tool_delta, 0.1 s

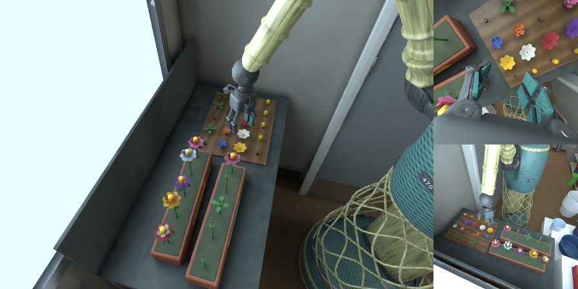R 80 726 692, -1 100 0, 86 1 51, 65. Base. Camera 912, -1 78 63, 100 2 0

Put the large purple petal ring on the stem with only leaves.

R535536520500501499500 B500500500
